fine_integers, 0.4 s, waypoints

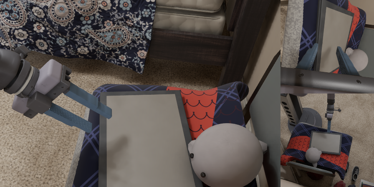R 420 -242 611, 17 -70 -69, 13 -68 72, 56. Camera -19 -375 1146, 71 6 -70, 13 -99 5
41982,-24179,61052,23252,2329,1372,5601

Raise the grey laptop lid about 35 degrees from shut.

42135,-24724,60296,23275,2472,1320,5601
